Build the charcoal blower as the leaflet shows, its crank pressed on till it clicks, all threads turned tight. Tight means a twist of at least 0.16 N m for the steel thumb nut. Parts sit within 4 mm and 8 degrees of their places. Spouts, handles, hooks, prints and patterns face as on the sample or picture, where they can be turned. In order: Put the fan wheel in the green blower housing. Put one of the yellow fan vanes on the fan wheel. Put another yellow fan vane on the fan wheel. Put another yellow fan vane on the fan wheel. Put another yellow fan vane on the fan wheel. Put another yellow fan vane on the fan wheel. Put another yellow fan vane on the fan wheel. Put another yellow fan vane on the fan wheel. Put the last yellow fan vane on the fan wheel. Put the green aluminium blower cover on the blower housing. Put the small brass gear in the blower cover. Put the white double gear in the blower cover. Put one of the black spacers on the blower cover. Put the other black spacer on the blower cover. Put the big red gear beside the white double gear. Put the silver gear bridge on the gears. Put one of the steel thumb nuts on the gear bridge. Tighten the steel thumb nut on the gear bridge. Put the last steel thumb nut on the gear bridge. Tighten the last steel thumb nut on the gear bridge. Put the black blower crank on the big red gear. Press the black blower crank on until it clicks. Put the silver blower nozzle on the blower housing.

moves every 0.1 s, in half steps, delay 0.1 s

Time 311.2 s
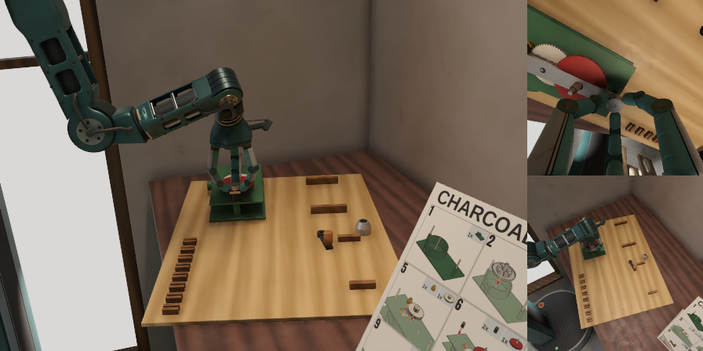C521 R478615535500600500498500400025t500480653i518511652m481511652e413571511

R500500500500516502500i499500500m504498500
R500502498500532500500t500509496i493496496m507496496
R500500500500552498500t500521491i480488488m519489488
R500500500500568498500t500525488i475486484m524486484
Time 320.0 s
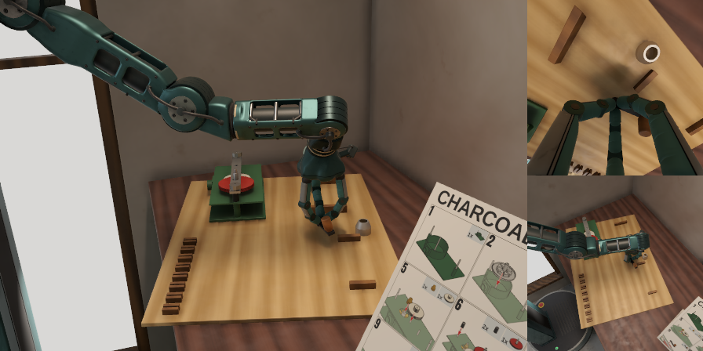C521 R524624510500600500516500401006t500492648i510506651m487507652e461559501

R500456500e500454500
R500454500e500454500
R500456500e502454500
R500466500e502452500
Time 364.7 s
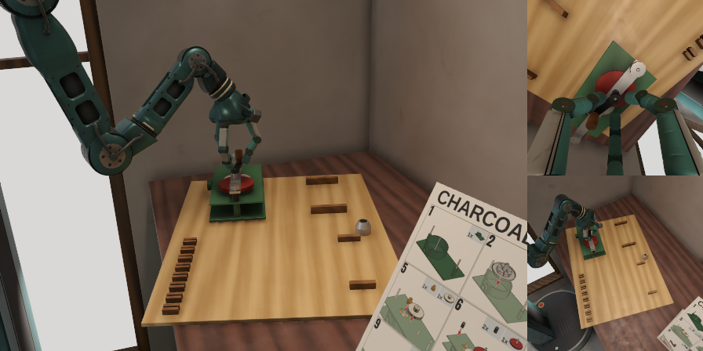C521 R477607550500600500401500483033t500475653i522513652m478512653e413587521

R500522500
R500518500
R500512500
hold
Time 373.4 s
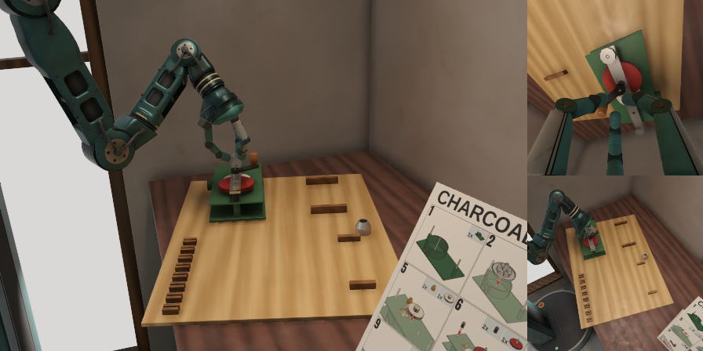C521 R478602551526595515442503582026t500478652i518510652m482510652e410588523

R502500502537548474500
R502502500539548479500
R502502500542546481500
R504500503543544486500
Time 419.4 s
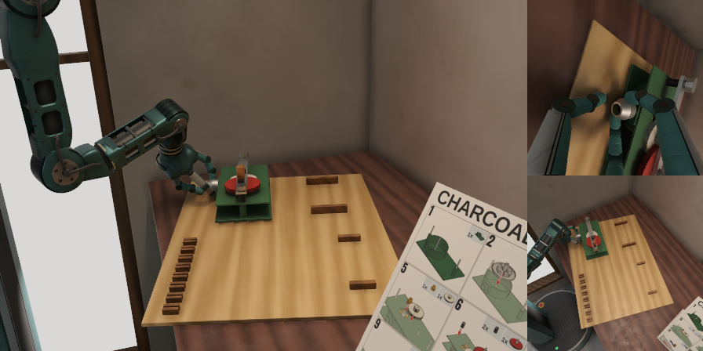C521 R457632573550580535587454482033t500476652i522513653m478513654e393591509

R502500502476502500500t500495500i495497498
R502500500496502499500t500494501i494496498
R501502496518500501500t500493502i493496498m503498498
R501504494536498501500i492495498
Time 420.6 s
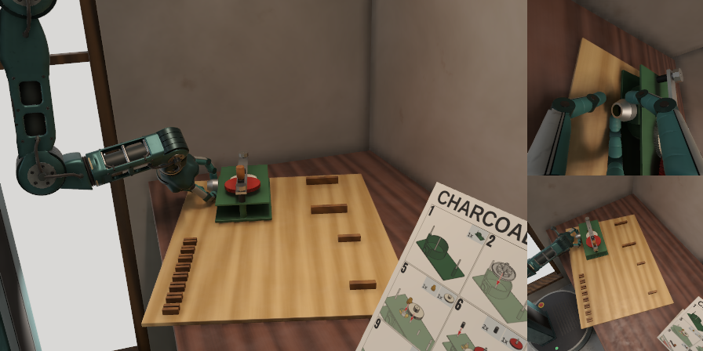C521 R457632573548562561588464467034t500476653i523514653m478513651e384590505

R502498502458500498500i490494496
R502498502451500499500
R502498502453502499500
R502500502461502501500
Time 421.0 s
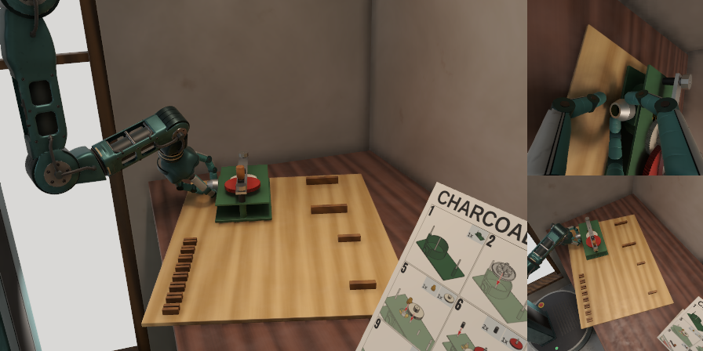C521 R457632573550576542587456478035t500476652i522513652m476514650e391591508

R500500500471500501500
R500502498486500501500t500498501i500500502
Rt500497501i500500503m503498498
Rt500496501i498499503m502499498
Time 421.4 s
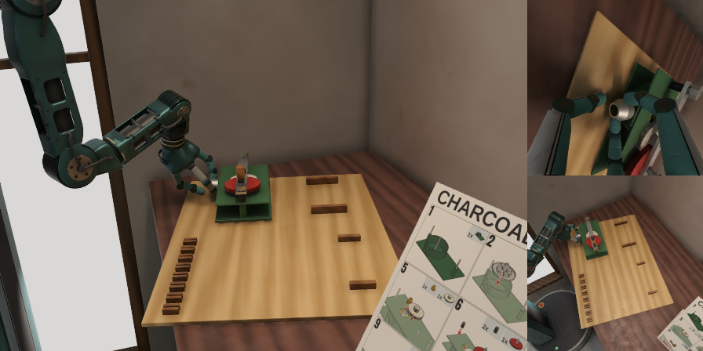C521 R457632573550583525587452487034t500476652i521512652m476514650e397591513

R500502498500500500500t500494501m502499498
Rt500493501i494497498
R500502500t500495501i495497497
Rt500499501i499499499m501500500
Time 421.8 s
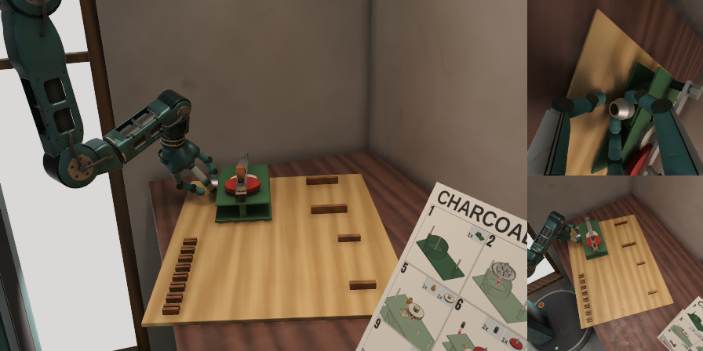C521 R458631573550583524587452487035t500474652i522513655m477514649e397591513

Rt500501500i501501500m499500500
Rt500499500i502501500m499501500
Rt500498500i502501500m498501500
R498502500t500496500i502501500m497501500
R496500499502500500500t500496501i502501500m499501500
R495494495510500500500t500495501m501500500
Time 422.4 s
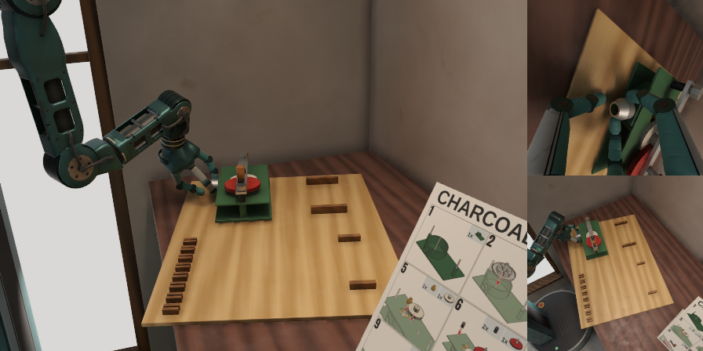C521 R457632572550583524587452487039t500475651i525514655m474515649e396591513

R496488489518500499500t500495502m502499500
R497484483526500501500t500496501m503498500
R498478479533500500500t500499500
R500476478536500501500i501501499m502499501
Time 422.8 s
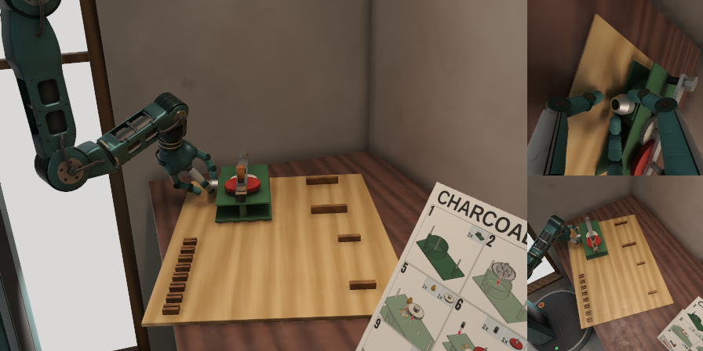C521 R456629570549579536587455480042t500470653i526515655m476514649e390591507

R500478480535500500500i502501499m500500503
R501484486525500499500i501501498m498501502
R500488492516500499500i500500499m498501502
Rm498501501
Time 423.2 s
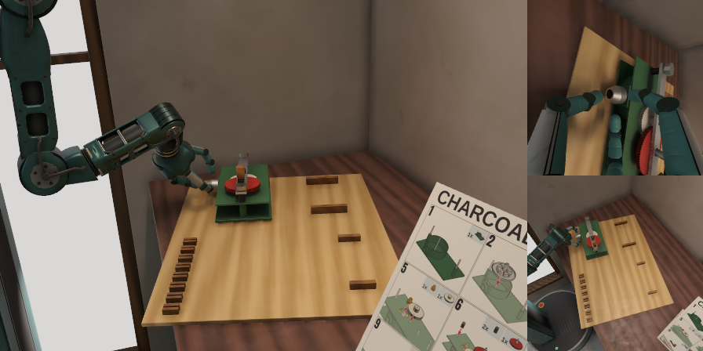C521 R456625567549570552587460471043t500470652i527516653m476514651e384590505

hold
Ri499499499
hold
Rt500502500i497498499m502499500
Rt500504500i496498500m504498500
Rt500504500
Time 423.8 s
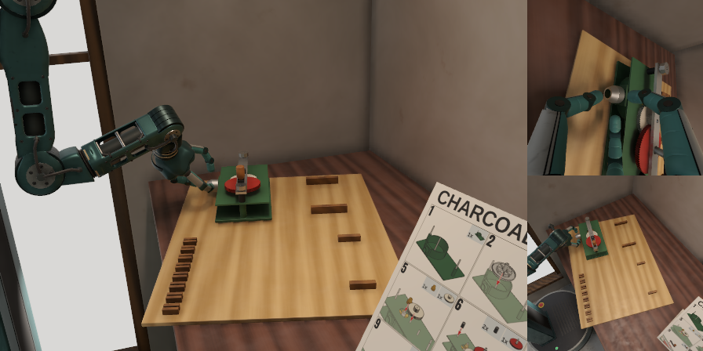C521 R456624567549568554587461470041t500471652i525514652m475514652e384590505

Rt500504500i497498500m504498500
Rt500504500i496498500m504498500
Rt500504500i496498500m504498500
Rt500504500i496498500m504498500
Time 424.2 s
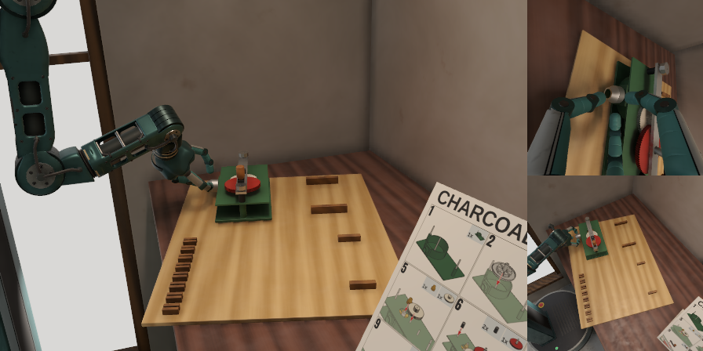C521 R456624567549568554587461470032t500476652i521512652m479512652e384590505

Rt500504500i496498500m504498500
Rt500504500i496498500m504498500
Rt500504500i496498500m504498500
Rt500504500i496498500m504498500
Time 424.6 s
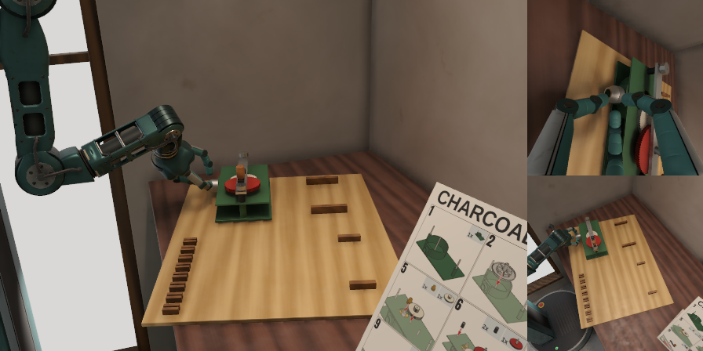C521 R456624567549568554587461470020t500481652i516509652m484509652e384590505

Rt500504500i496498500m504498500
Rt500504500i496498500m504498500
Rt500504500i496498500m504498500
Rt500504500i496498500m503498500
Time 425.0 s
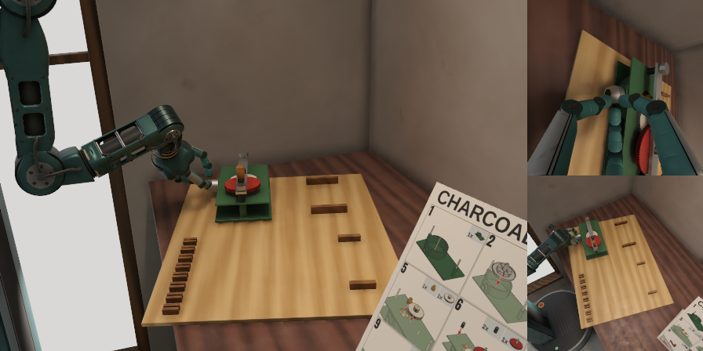C521 R456624567549568554587461470012t500486652i513507652m488507652e384590505

Rt500507497i490494495m510495495
Rt500501500i498499500m501499500
Rt500505498i493496496m507496496
Rt500506497i492495495m509495495
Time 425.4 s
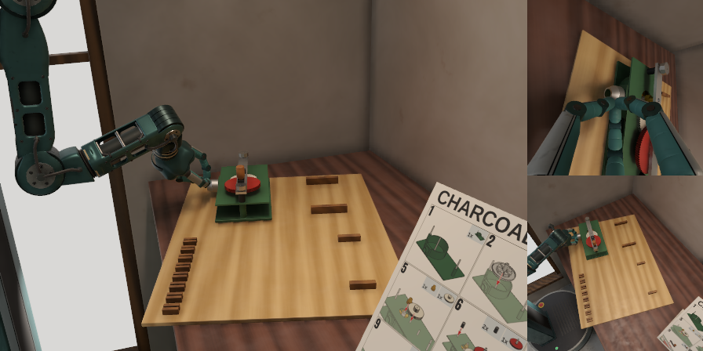C521 R456624567549568554587461470000t500492651i507504651m494504651e384590505

Rt500501500i498499499m501499499
R500502500i498499499m502499499
hold
Rt500499501i501501501m499501501
R500500500502500500500
R500502500
hold
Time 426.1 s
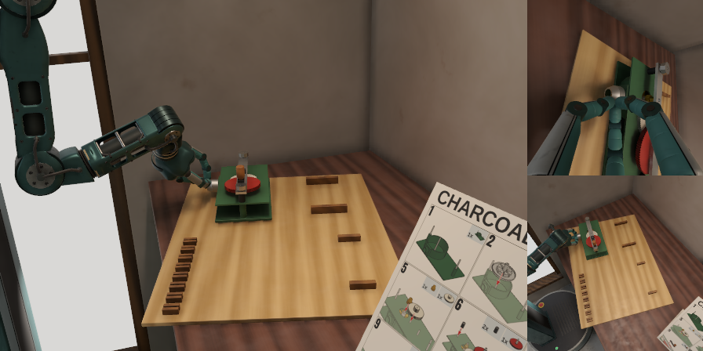C521 R456624567549568554587461470002t500490653i508505652m492505652e383590505

R500502502
R500502502
R500502502502500500500
R500502502
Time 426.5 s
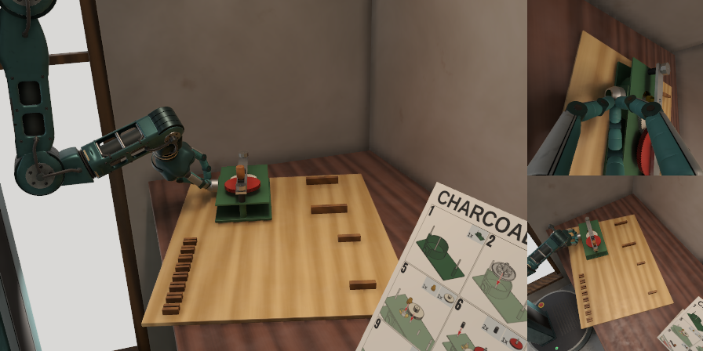C521 R456625567549568554587461470002t500490653i508505652m492505652e383590505

R500504500
R502504502502500498500
R502504502
R502506502502500500500
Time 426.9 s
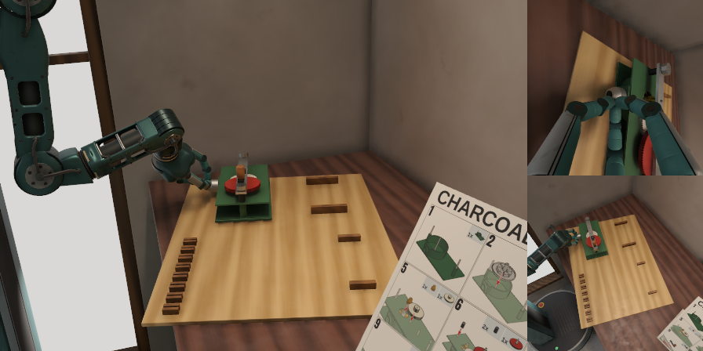C521 R456625567549567555587461470002t500490653i508505652m492505652e383590505

R503506505502500500500
R503506505
R501504504
R502504502
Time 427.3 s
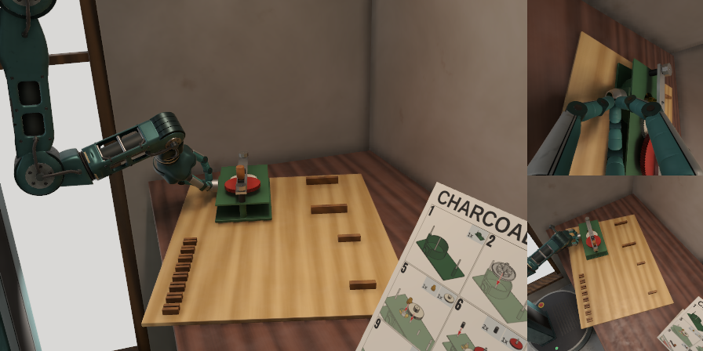C521 R457627568549566556587462469002t500490653i508505652m492505652e383590505

hold
hold
R503504505
Rm499500501
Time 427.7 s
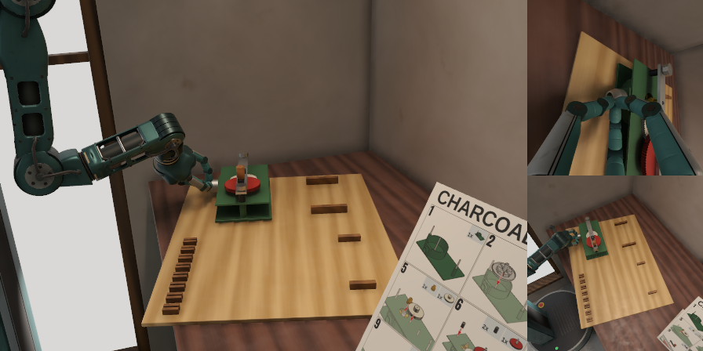C521 R457627568550566556587461469003t500490653i508505652m492505652e383590505

R503504505
R503506505i501500501
hold
R503506505
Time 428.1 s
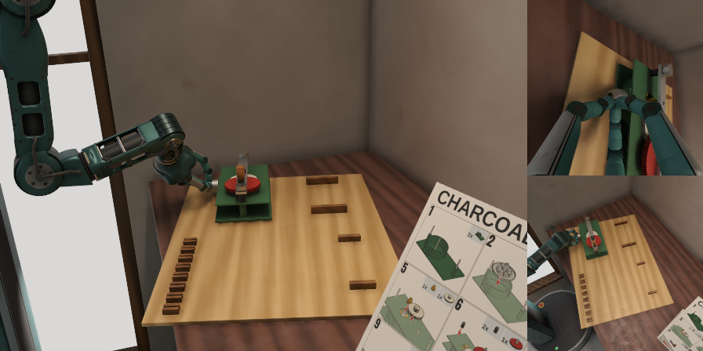C521 R457627569550566556587461469003t500490653i508505652m492505652e383590505

hold
Rm499501501
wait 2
R503504505i501501501
R502502502m498501501
R500498500
R496492497
R495482495
